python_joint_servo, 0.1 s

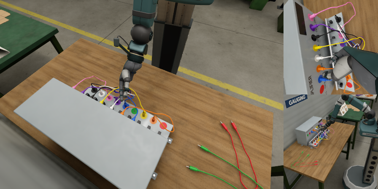R joints 3 54 107 -26 146, 693 -29 1015, 93 28 -22, -8 -44 -90, 19, tips 15 25 124, 15 74 126, 6 43 74. Torso joints 829. Camera 929 135 1447, -51 -20 -83, -35 94 -1
arm.servo_j([0.056, 0.940, 1.876, -0.448, 2.554])
arm.gripper.move(0.019)
arm.move_thumb(0.015, 0.025, 0.124)
arm.move_index(0.015, 0.074, 0.126)
arm.move_middle(0.006, 0.043, 0.074)
torso.move(0.829)

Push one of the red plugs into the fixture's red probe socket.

arm.servo_j([0.054, 0.903, 1.930, -0.464, 2.555])
arm.gripper.move(0.017)
arm.move_index(0.015, 0.070, 0.126)
